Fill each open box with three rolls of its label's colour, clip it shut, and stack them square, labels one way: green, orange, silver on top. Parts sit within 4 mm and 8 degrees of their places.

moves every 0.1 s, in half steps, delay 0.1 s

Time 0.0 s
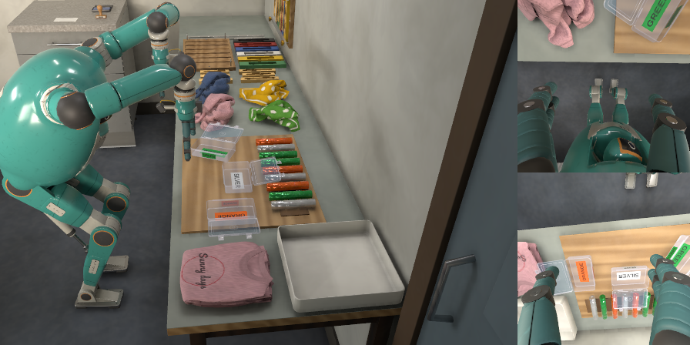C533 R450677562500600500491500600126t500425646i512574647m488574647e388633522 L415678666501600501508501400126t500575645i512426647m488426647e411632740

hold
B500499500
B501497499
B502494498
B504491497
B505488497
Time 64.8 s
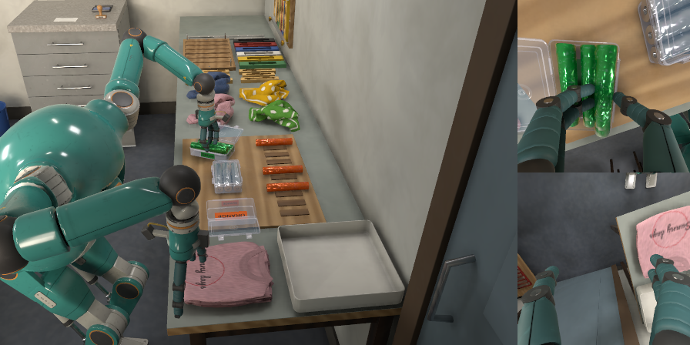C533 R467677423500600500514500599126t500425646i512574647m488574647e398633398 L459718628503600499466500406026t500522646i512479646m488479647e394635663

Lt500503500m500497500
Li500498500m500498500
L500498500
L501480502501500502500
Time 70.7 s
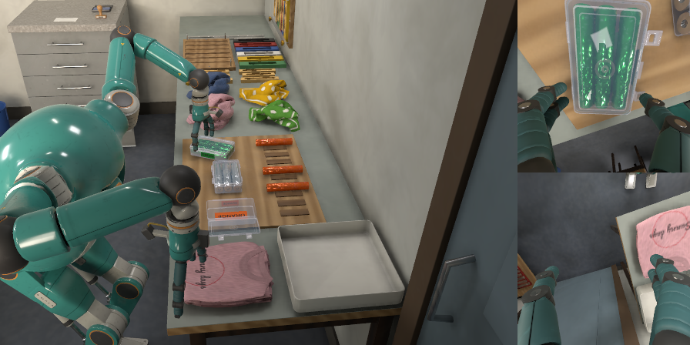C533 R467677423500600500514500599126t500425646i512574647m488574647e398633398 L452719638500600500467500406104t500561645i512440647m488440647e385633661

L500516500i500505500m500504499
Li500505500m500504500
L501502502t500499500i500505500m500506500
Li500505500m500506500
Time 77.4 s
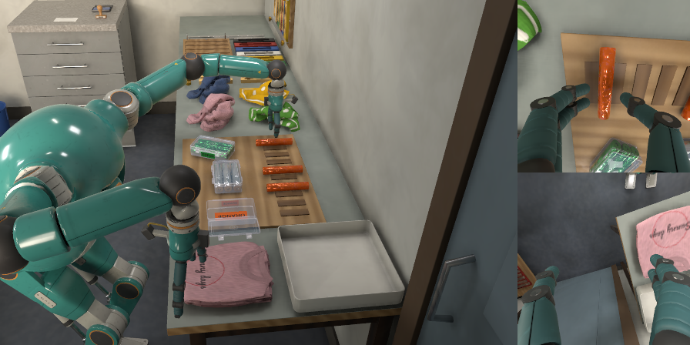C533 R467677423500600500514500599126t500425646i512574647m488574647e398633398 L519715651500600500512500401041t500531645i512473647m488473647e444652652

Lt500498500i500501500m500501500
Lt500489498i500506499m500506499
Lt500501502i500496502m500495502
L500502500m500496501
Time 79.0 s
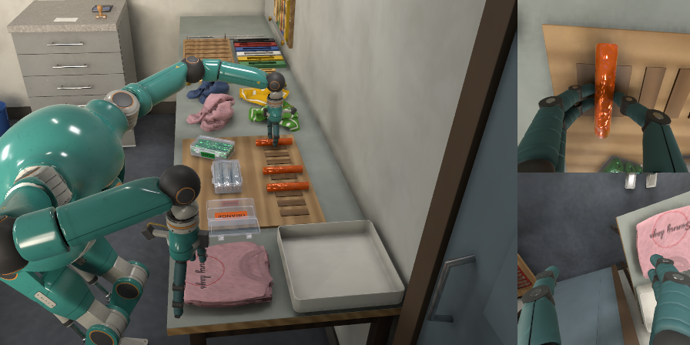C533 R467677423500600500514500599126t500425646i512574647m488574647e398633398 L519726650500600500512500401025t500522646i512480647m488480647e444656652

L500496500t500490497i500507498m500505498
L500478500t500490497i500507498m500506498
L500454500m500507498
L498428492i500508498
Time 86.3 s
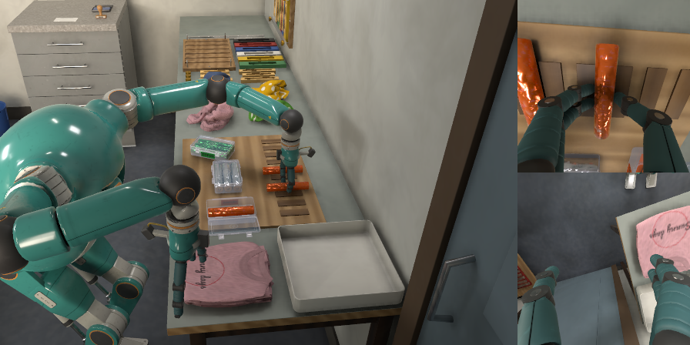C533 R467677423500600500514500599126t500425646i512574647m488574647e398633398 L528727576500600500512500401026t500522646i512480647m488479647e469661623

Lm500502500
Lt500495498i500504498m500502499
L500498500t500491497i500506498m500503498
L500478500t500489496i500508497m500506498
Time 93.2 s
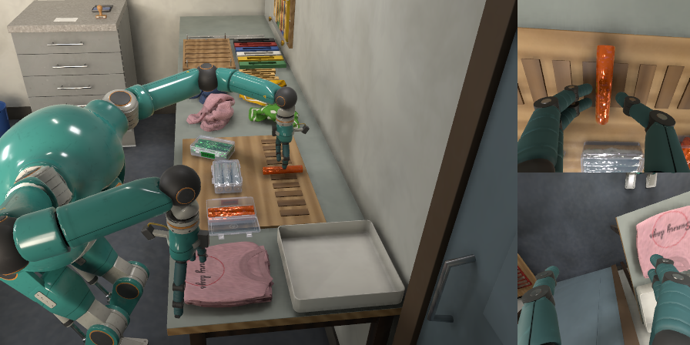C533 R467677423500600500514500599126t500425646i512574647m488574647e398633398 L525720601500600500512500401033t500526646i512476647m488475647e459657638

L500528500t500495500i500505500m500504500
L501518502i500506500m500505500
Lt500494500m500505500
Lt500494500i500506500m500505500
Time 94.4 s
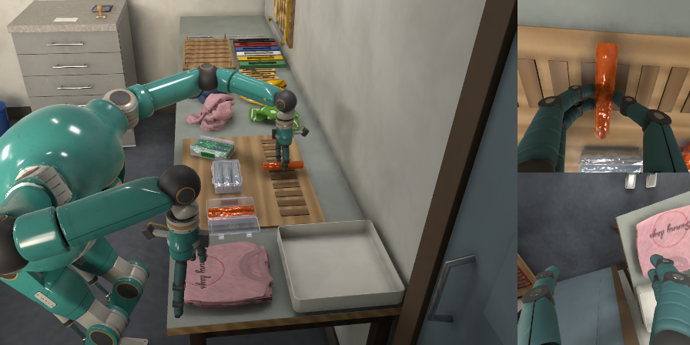C533 R467677423500600500514500599126t500425646i512574647m488574647e398633398 L525720601500600500512500401023t500521645i512481646m488481646e459657638

L465436458
L441466426501500498500
L428490409
L422498404
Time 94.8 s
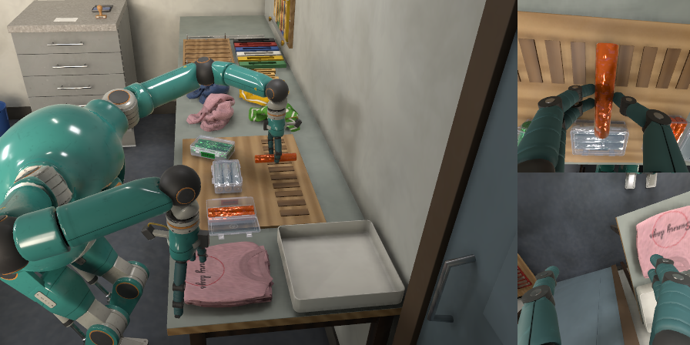C533 R467677423500600500514500599126t500425646i512574647m488574647e398633398 L516708590502600500512500401023t500521645i512481647m488481646e457652639

L421502402499500498500
L421502402e518496476
L421502402501500498500e525494466
L422504404e530492454
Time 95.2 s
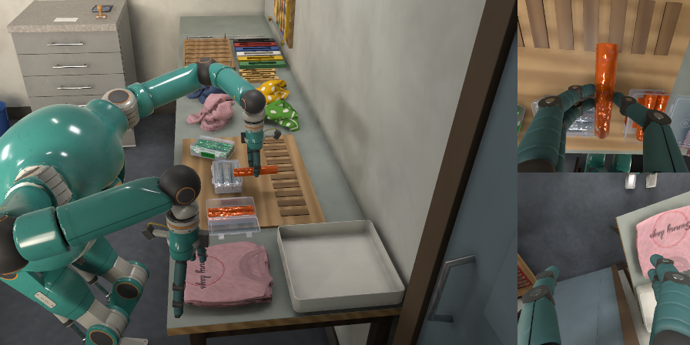C533 R467677423500600500514500599126t500425646i512574647m488574647e398633398 L499708569505600500512500401023t500521645i512481647m488481646e459651636

L428508409499500498500e532498451
L434514417499500498500
L457524444
L480534475
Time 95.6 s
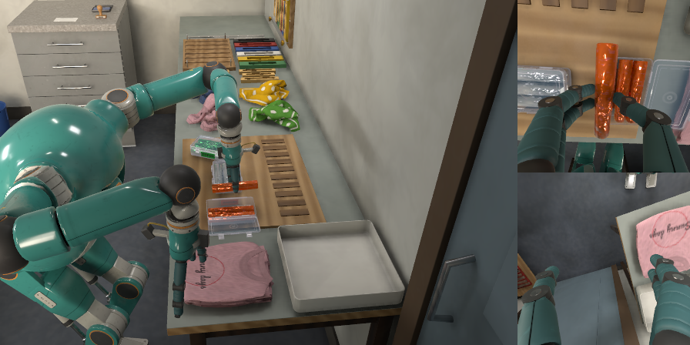C533 R467677423500600500514500599126t500425646i512574647m488574647e398633398 L484710550507600501512500401023t500521645i512481647m488481646e466650626

L494524493
hold
hold
hold
hold
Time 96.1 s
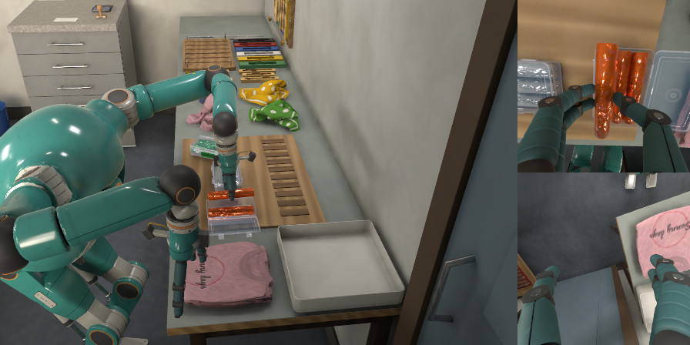C533 R467677423500600500514500599126t500425646i512574647m488574647e398633398 L482714548507600500512500401023t500521645i512481647m488481646e468653623

L498510501
L496520499500498500500
L493520498
L493514498
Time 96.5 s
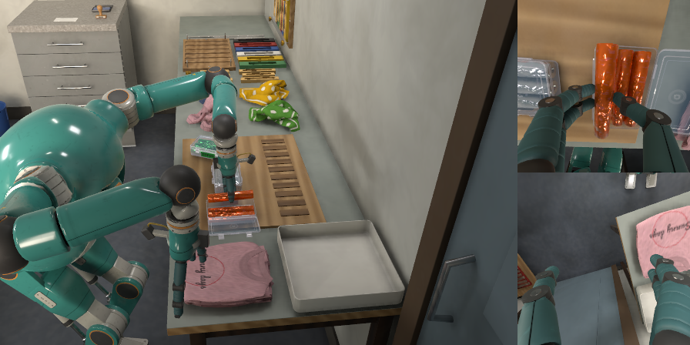C533 R467677423500600500514500599126t500425646i512574647m488574647e398633398 L482717548507600500513499401023t500521645i512481647m488481646e468654623

L496510499501500504500
L500508500500500506500t500494498i500505498m500505498
L502506501t500498500i500502500m500502500
L502506501499500502500t500501500i500499500m500499500
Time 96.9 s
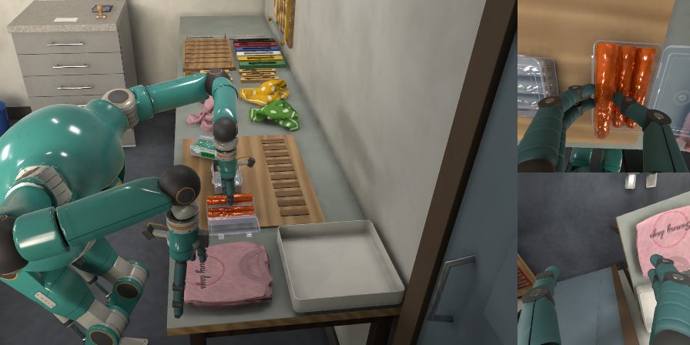C533 R467677423500600500514500599126t500425646i512574647m488574647e398633398 L481719548504600500513500401023t500521645i512481646m488481646e468655623

Lt500502500i500498500m500497501
Lt500503499i500496500m500496500
L502504501i500495500m500495500
Lt500502500m500495501
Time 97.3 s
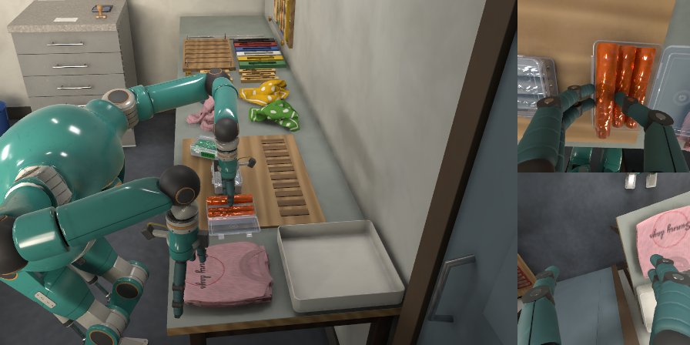C533 R467677423500600500514500599126t500425646i512574647m488574647e398633398 L481719548503600500513500401027t500524645i512480646m488480645e468656623

Lt500501500i500495501m500495501
L501500502m500495502
L502482499501500502500i500499500m500494502
L503464489501500504500
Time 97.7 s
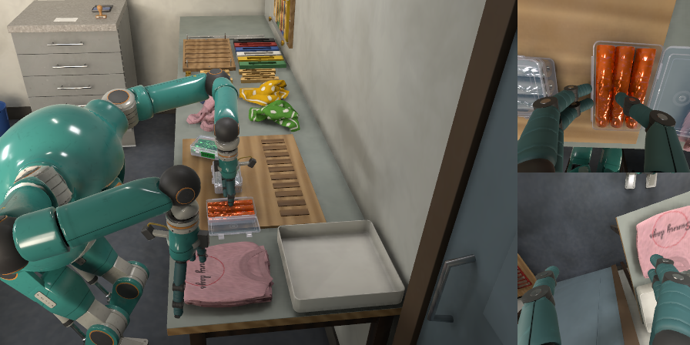C533 R467677423500600500514500599126t500425646i512574647m488574647e398633398 L481719548503600500513500401033t500525645i512475647m488476646e468656623

L507458452506500505500m500499500
L511466416512500505500m500501499e538482393
L516478389516502506500e537484364
L519488380518502503500t500501500m500501500e527488348
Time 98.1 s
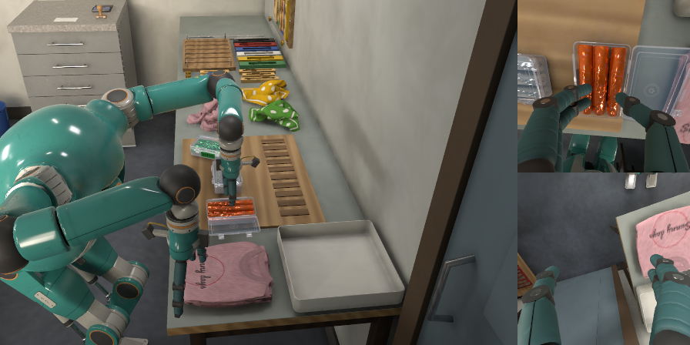C533 R467677423500600500514500599126t500425646i512574647m488574647e398633398 L483711536499600506513506401033t500525645i512475646m488474647e472652611

L517492380517500501500
L516496391515500500500
L512506419510500499500
L507514452506500500500
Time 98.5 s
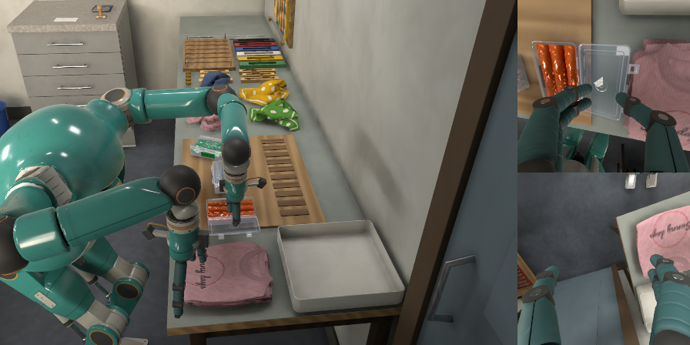C533 R467677423500600500514500599126t500425646i512574647m488574647e398633398 L486710512497598518512519403034t500526645i512476646m488475647e475651579

L505512480
hold
L500500500499500498500
hold
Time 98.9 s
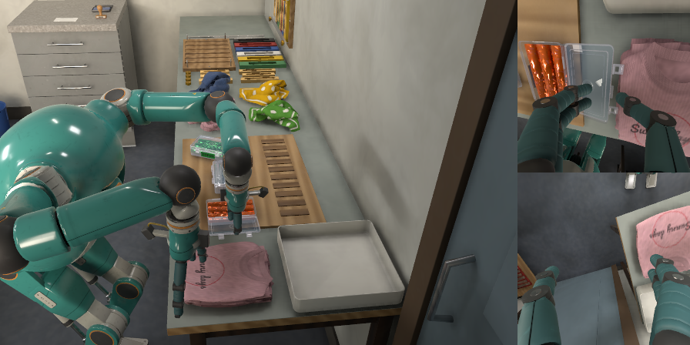C533 R467677423500600500514500599126t500425646i512574647m488574647e398633398 L487712508497598521512521403034t500526645i512476646m488475647e474652570

L500500500
hold
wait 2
L500518500
L498534501
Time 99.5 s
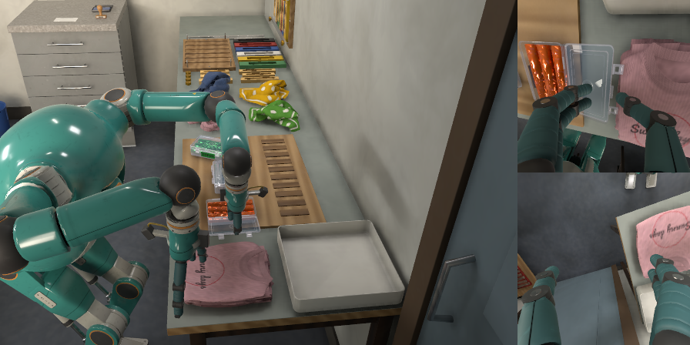C533 R467677423500600500514500599126t500425646i512574647m488574647e398633398 L487712508498598521512521403034t500526645i512476646m488475647e474652570

L498536501
L499528502
L498516509
L498506513
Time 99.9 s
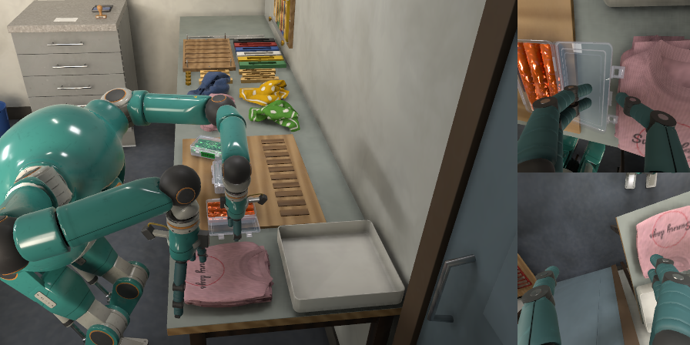C533 R467677423500600500514500599126t500425646i512574647m488574647e398633398 L486718508498598520512521403034t500526645i512476646m488475647e475656570

L498500515
L498494515
L498482515
L498470515
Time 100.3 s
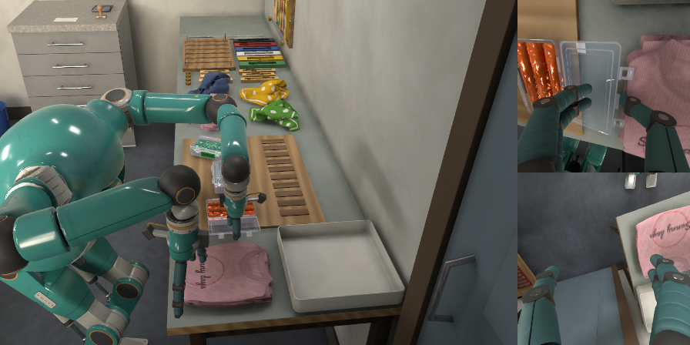C533 R467677423500600500514500599126t500425646i512574647m488574647e398633398 L486719511498598520512520403035t500527645i512476646m488475647e475656574

L498458521
L496450530498500501500
L494446543494500500500
L491450555492500500500
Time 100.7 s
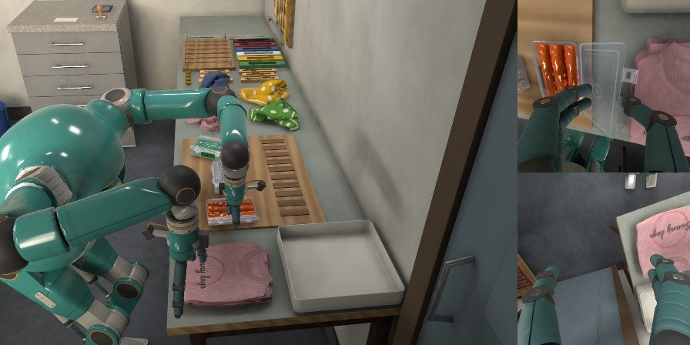C533 R467677423500600500514500599126t500425646i512574647m488574647e398633398 L486710515498598520512520403035t500527645i512476646m488475647e475651579

L490458565491500498500
L488468572489500499500
L489486576489500499500
L489504576487500500500
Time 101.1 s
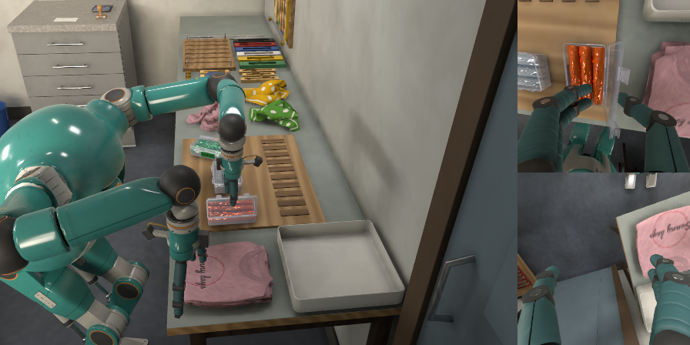C533 R467677423500600500514500599126t500425646i512574647m488574647e398633398 L484701529499599512512512402035t500527645i512476646m488475647e474647597

L490522572488500501500e476506590
L491530563490500501500e474510583
L493536554491500498500
L494540545493498498500t500504500i500495500m500496500
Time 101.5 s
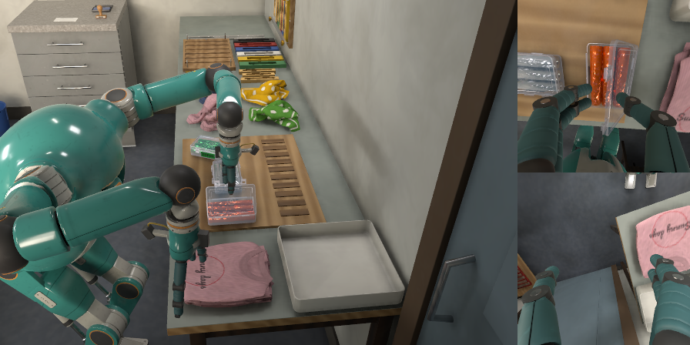C533 R467677423500600500514500599126t500425646i512574647m488574647e398633398 L482704544500600503512503401034t500527645i512476646m488475647e470648617

L495532533t500513500i500486500m500487500
L496524516498500501500t500521500i500479500m500479500
L494516493t500526500i500474500m500474500
L489510476t500524500i500475500m500475500
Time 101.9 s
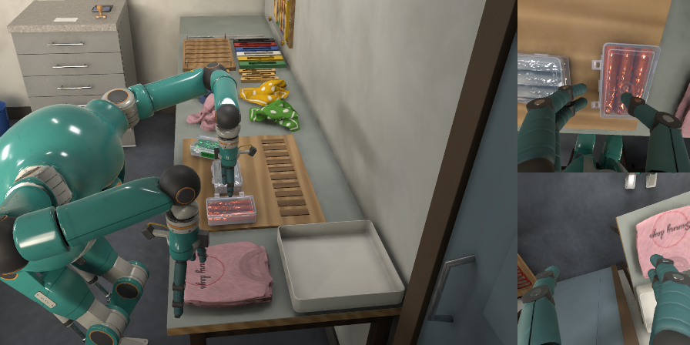C533 R467677423500600500514500599126t500425646i512574647m488574647e398633398 L481711551501600500513500401055t500537645i512465647m488465647e466652626

L485508463
L482508459m500491499
L483508463
L488506472500502500500
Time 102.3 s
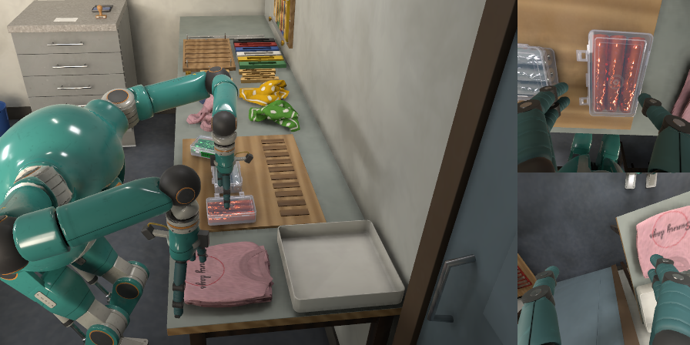C533 R467677423500600500514500599126t500425646i512574647m488574647e398633398 L478713544500600500513499401102t500560646i512441647m488441647e469653620

L494504485
hold
hold
hold
hold
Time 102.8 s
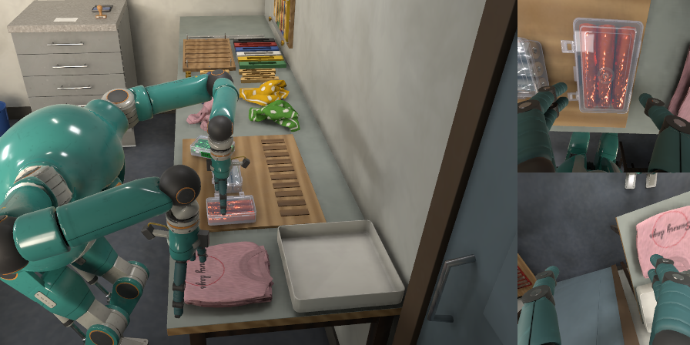C533 R467677423500600500514500599126t500425646i512574647m488574647e398633398 L476714540500600499512499401104t500561646i512440647m488440647e471654616

L500512500
L501524502
L499528502
L500528500
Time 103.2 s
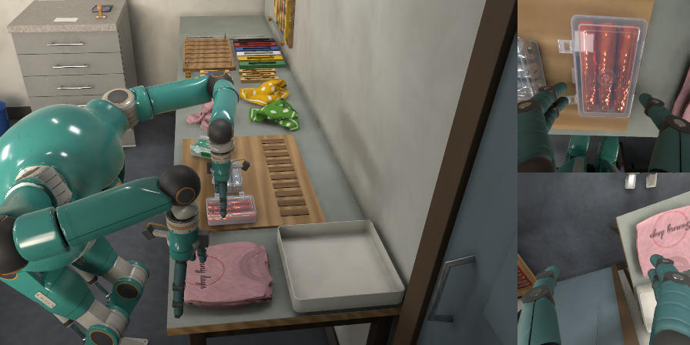C533 R467677423500600500514500599126t500425646i512574647m488574647e398633398 L476717541500600500512499401104t500561646i512440647m488440646e471655617

L500526500500498500500
L500522500t500494500i500504500m500501500
L500514500t500493500i500505500
L500508500i500505500
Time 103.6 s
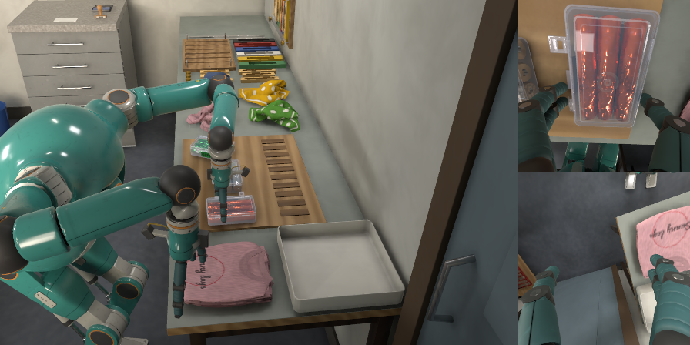C533 R467677423500600500514500599126t500425646i512574647m488574647e398633398 L476722541500600500513500401101t500558646i512442647m488440646e471658616

Lt500502500i500505500
Li500505500
Li500505500
Li500505500
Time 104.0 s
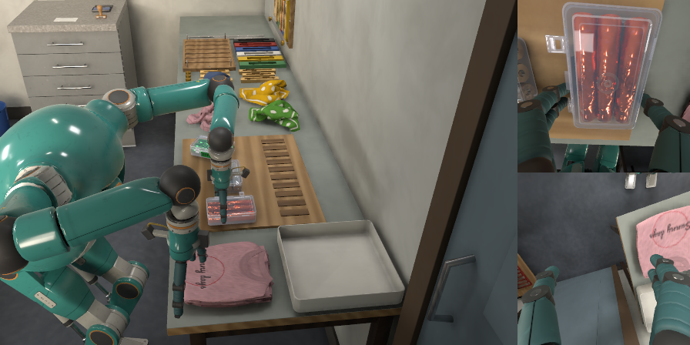C533 R467677423500600500514500599126t500425646i512574647m488574647e398633398 L476723541500600499513499401098t500559645i512447646m488440646e471659616

Lt500499500i500501500m500501500
Lt500488501i500508500m500510501
Lt500476500i500517500m500519502
Lt500467498i500525499m500525501
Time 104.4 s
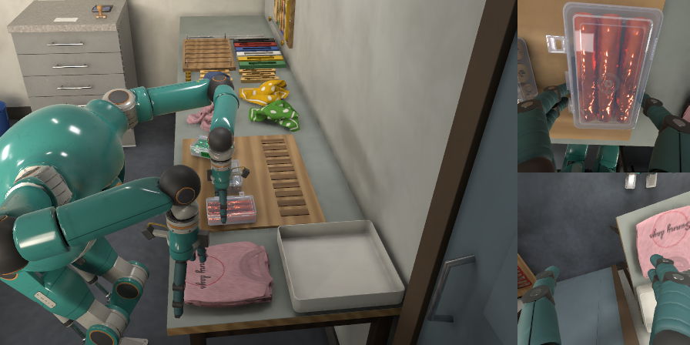C533 R467677423500600500514500599126t500425646i512574647m488574647e398633398 L476723541500600499513499401094t500557646i512449646m488443647e471659617

Lm500521501
Lt500468497i500526498m500522500
Lt500476499i500520499m500517500
Lt500492500i500507500m500506500
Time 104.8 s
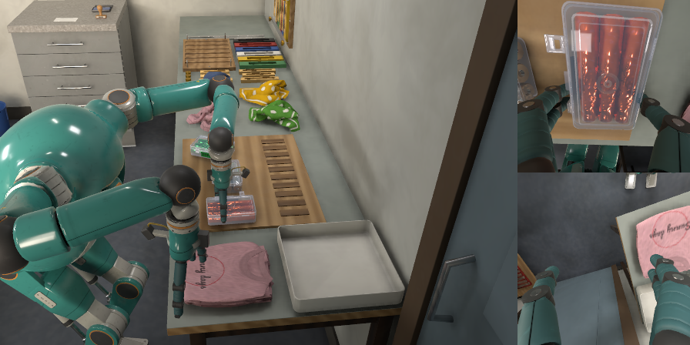C533 R467677423500600500514500599126t500425646i512574647m488574647e398633398 L476723541500600499513499401090t500555646i512450647m488445647e471659617

L500498500t500501500i500499500m500499500
Lt500502500i500498500m500498500
Lt500503500i500497500m500497500
L500498500t500504500i500496500m500496500
L500494500t500504500i500491500m500495500
L500478500t500502500m500498500
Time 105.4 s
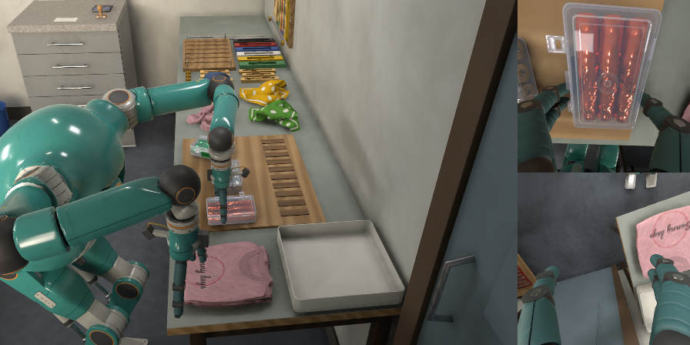C533 R467677423500600500514500599126t500425646i512574647m488574647e398633398 L476723541500600499513499401099t500560646i512446647m488441647e471659617

L506462500i500495500
L530458504i500499500e498472499
L554466505
L560488505
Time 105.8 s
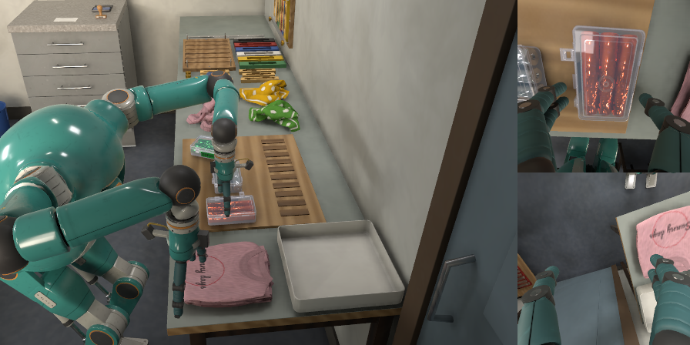C533 R467677423500600500514500599126t500425646i512574647m488574647e398633398 L480715541500600500513500401104t500561645i512439647m488440647e471655617

L554508505
L532524503
L513532502
L502532501
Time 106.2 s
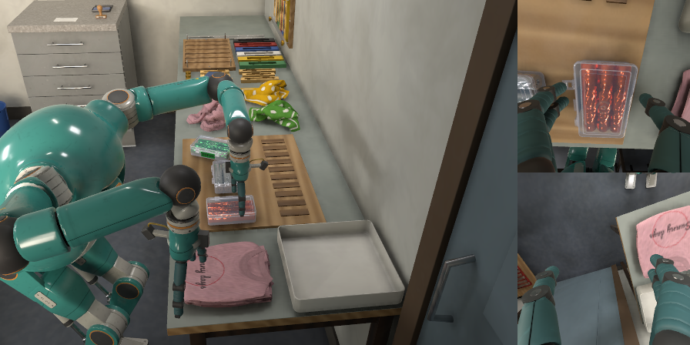C533 R467677423500600500514500599126t500425646i512574647m488574647e398633398 L489718542500600500513500401104t500561645i512439647m488440647e471656616

L500530500t500496500i500504500m500503500
L500520500t500495500i500501500
L500508500i500499500m500504500
L499502498t500497500i500499500m500504500
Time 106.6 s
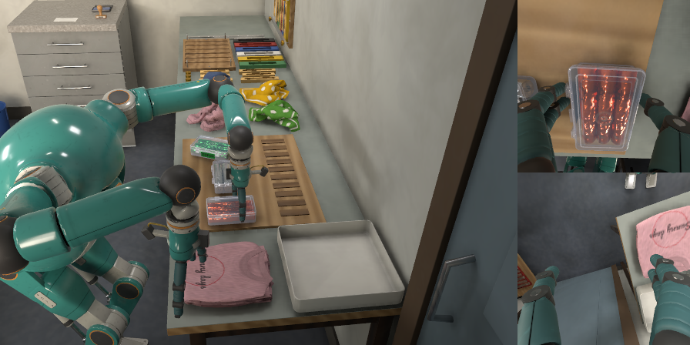C533 R467677423500600500514500599126t500425646i512574647m488574647e398633398 L489723542500600500513500401099t500557645i512440646m488442647e471659616

hold
Lt500498500m500504500
Lt500498500m500504500
Lt500502500i500501500m500499500
Lt500491501i500510502m500507501
Lt500478500i500519502m500517500
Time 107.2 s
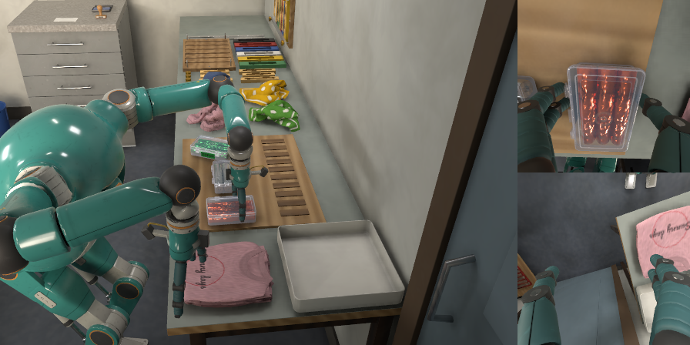C533 R467677423500600500514500599126t500425646i512574647m488574647e398633398 L489723542500600500513500401097t500556645i512439646m488445647e471659616

Lt500469498i500526501m500524499
Lm500523499
Lt500470497m500524499
L500496500i500522500
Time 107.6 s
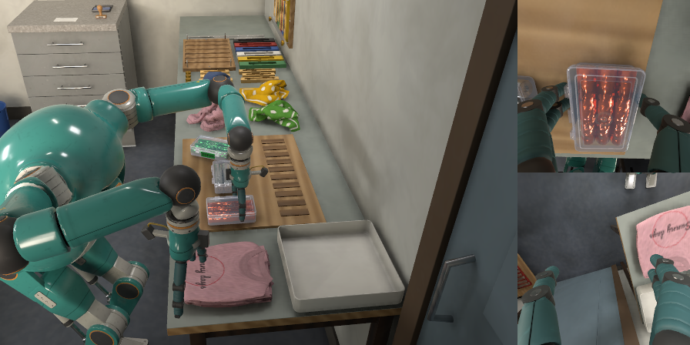C533 R467677423500600500514500599126t500425646i512574647m488574647e398633398 L489723542500600500513500401091t500553646i512444647m488448647e471659616

L500478500
L499456504500498500500t500470497m500524499
L491440526500480500500
L483438549500458500500
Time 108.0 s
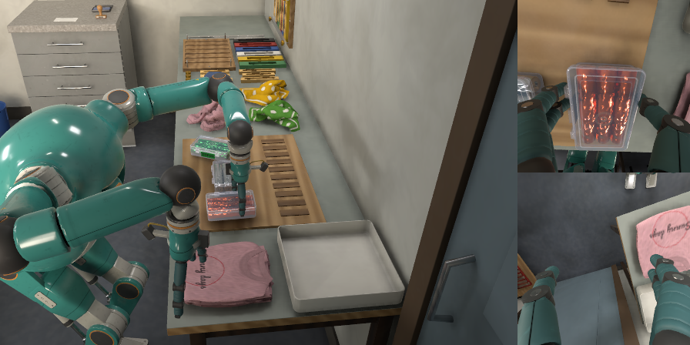C533 R467677423500600500514500599126t500425646i512574647m488574647e398633398 L489717543500600500515500401090t500553646i512444647m488448647e471657616

L472456577501436502500
L466476597501420502500e443472592
L465490608501412502500e430476597
L465494608499410502500e421478592
